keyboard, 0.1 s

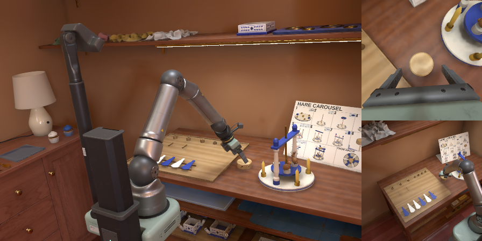R 227 751 1586, 45 88 16, 33 0 -94, 104. Camera 1594, -3 32 95, 100 10 0

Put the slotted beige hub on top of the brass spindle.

> w1
